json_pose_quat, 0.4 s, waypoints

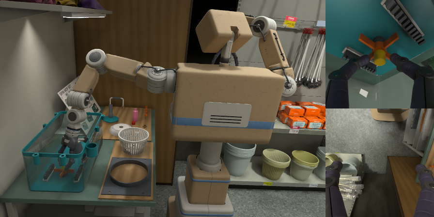R 390 -119 474, 0 0 -100, 0 100 0, 126, tips 0 -74 146, 0 74 147. L -64 678 58, -23 23 -95, -71 -71 0, 34, tips 0 26 146, 0 -24 146. Base. Camera -960 315 711, 93 -6 -37, -4 -100 7
{"right": {"position": [0.390, -0.119, 0.474], "rotation": [0.001, 0.000, -1.000, 0.001], "gripper": 0.126, "thumb": [0.000, -0.074, 0.146], "index": [0.000, 0.074, 0.147]}, "left": {"position": [-0.064, 0.678, 0.058], "rotation": [0.062, -0.911, 0.377, 0.153], "gripper": 0.034, "thumb": [0.000, 0.026, 0.146], "index": [0.000, -0.024, 0.146]}, "base": [0.000, 0.000, 0.000]}

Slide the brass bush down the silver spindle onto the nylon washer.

{"left": {"position": [-0.064, 0.679, 0.064], "rotation": [0.062, -0.911, 0.377, 0.154], "gripper": 0.046, "thumb": [0.000, 0.032, 0.146], "index": [0.000, -0.031, 0.146]}}
